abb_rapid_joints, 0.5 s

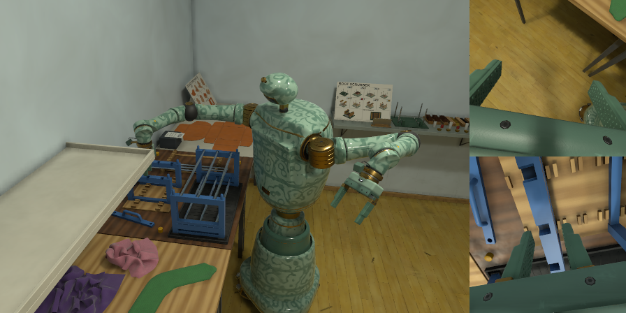R joints 101 41 -94 66 -122 107 31, 606 -329 176, 0 0 -100, -65 -76 0, 36. L joints 86 147 -63 130 140 -70 -9, 243 526 343, 63 0 -78, -18 -97 -15, 110. Torso joints 287. Base. Camera 1040 1116 1004, -48 -75 -46, -85 53 2
T_ROB_R: MoveAbsJ [101.3,41.0,-93.6,66.2,-121.9,107.3,31.3], vmax, fine, tool0;
T_ROB_R: g_MoveTo 35.8;
T_ROB_L: MoveAbsJ [86.5,146.8,-63.0,129.5,140.0,-70.3,-9.2], vmax, fine, tool0;
T_ROB_L: g_MoveTo 110.0;
Set_torso [287.1];
Set_base [0.0,0.0,0.0];

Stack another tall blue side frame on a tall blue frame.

T_ROB_R: MoveAbsJ [99.6,40.6,-93.3,65.8,-122.0,105.7,32.1], vmax, fine, tool0;
Set_base [0.1,0.2,0.0];
